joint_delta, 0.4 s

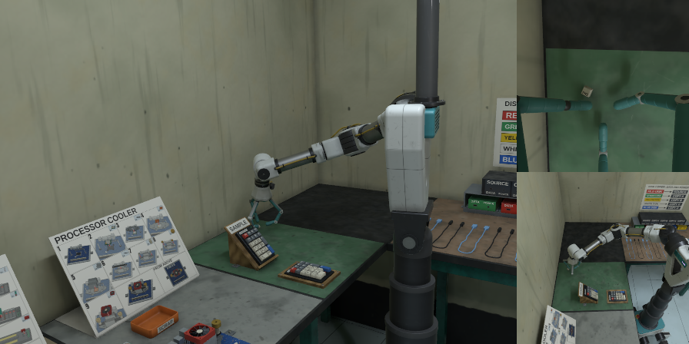R joints 60 47 -77 71 65 -70 -116, 668 -443 5, 14 -9 -99, -78 60 -16, 40, tips 0 -26 167, 23 13 167, -22 13 167. Torso joints 438. Base. Camera -156 1266 724, 42 -88 -24, -91 -42 -6

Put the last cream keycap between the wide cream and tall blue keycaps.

R531415499288535534334499t500500500i500500500m499499500 B500500500
